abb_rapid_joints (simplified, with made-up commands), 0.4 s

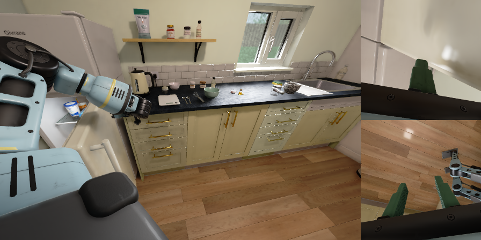R joints 110 99 -73 131 102 -93 -53, 315 -425 447, 0 11 -99, -100 7 1, 50. L joints 0 123 -3 109 55 -110 137, 354 675 532, -30 94 -18, -95 -31 1, 0. Torso joints 403. Base. Head 41 32. Camera 183 59 798, 64 56 -53, 66 -75 0
T_ROB_R: MoveAbsJ [109.7,99.1,-73.1,130.7,102.5,-93.1,-53.2], v10, fine, tool0;
T_ROB_R: g_MoveTo 49.8;
T_ROB_L: MoveAbsJ [0.1,123.2,-3.0,108.8,55.0,-110.0,137.3], v10, fine, tool0;
T_ROB_L: g_MoveTo 0.0;
Set_torso [402.7];
Set_base [0.0,0.0,0.0];
Set_head [41.3,32.1];

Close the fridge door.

T_ROB_R: MoveAbsJ [109.5,99.2,-73.3,130.8,102.4,-92.9,-53.3], v10, fine, tool0;
T_ROB_L: MoveAbsJ [-0.3,118.1,-6.6,108.0,49.9,-110.0,139.0], v150, fine, tool0;
Set_torso [403.5];
Set_base [0.0,0.1,0.0];
